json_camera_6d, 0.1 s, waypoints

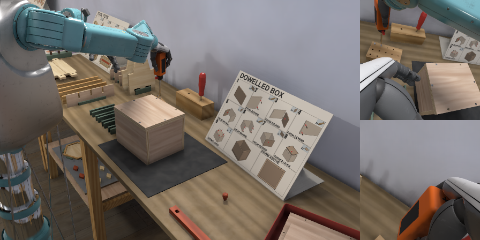R -92 -242 1591, -8 78 62, 81 -31 50, 33, tips -2 22 121, 21 68 124, 6 72 127. L -282 -212 1328, 27 85 -46, -65 -19 -74, 96, tips 16 13 123, 21 -104 125, 4 -106 126. Base. Camera 739, 1 -88 -48
{"right": {"position": [-0.092, -0.242, 1.591], "rotation": [-0.582, -0.544, 0.604, 0.809, -0.315, 0.496], "gripper": 0.033, "thumb": [-0.002, 0.022, 0.121], "index": [0.021, 0.068, 0.124], "middle": [0.006, 0.072, 0.127]}, "left": {"position": [-0.282, -0.212, 1.328], "rotation": [0.715, -0.493, -0.496, -0.645, -0.192, -0.740], "gripper": 0.096, "thumb": [0.016, 0.013, 0.123], "index": [0.021, -0.104, 0.125], "middle": [0.004, -0.106, 0.126]}, "base": [0.000, 0.000, 0.000]}

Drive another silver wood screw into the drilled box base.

{"right": {"position": [-0.092, -0.237, 1.594], "rotation": [-0.587, -0.551, 0.594, 0.805, -0.318, 0.501], "gripper": 0.018, "thumb": [0.010, 0.056, 0.111], "index": [0.021, 0.052, 0.118], "middle": [0.005, 0.053, 0.120]}, "left": {"position": [-0.281, -0.213, 1.328], "rotation": [0.714, -0.490, -0.499, -0.647, -0.189, -0.739], "gripper": 0.096, "thumb": [0.015, 0.013, 0.123], "index": [0.021, -0.106, 0.125], "middle": [0.004, -0.107, 0.126]}, "base": [0.000, 0.001, 0.001]}
